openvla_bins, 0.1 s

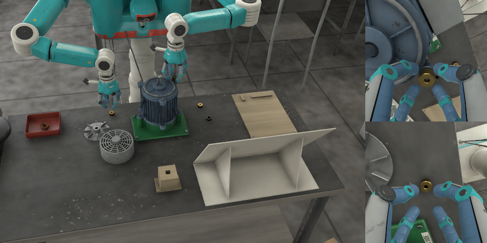R -298 -74 1603, -4 73 69, 76 -43 49, 30, tips 0 -22 123, 22 0 123, 0 22 123, -22 0 123. L -30 -175 1491, -4 73 68, -48 -61 63, 30, tips 0 22 124, 22 0 123, 0 -22 123, -22 0 123. Base. Camera 1118, 4 -73 -69

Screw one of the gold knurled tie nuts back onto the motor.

128 128 128 128 128 128 62 128 128 128 128 128 128 128 128 128 128 128 128 128 128 128 130 97 100 63 128 128 128 128 128 128 128 128 128 128 128 128 128 128 128
